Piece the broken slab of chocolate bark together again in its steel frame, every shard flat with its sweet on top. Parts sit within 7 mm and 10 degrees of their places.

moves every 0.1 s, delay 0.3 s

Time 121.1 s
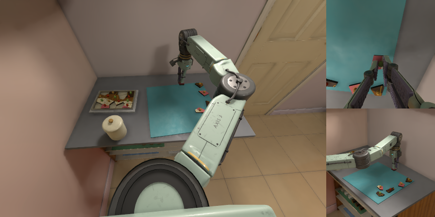C551 R524615402501600500473500596011e555562317

R439501475
R439501476
R440499476
R439499475
R440500476
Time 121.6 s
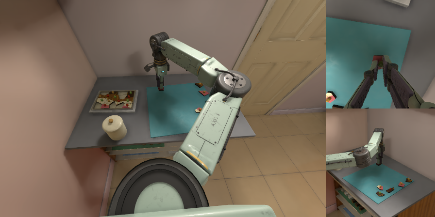C551 R487615387501600500473500596011e549562322

R439501476
R439501475
R440501475500499501500
R442502476
R446504478
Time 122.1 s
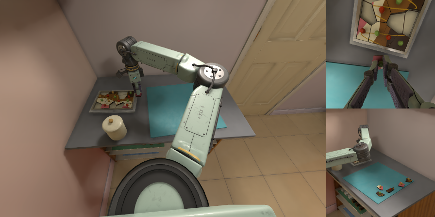C551 R457615375501600500473500596011e532560330

R456505483
R471504488
R486503494
hold
hold
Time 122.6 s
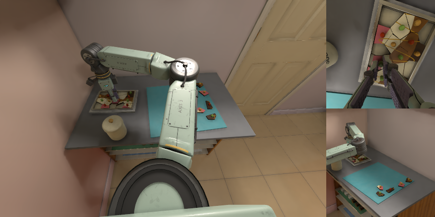C551 R429617364500600500472500596011e514560335

R500500500
hold
hold
R500503500
R500507500
R500510500
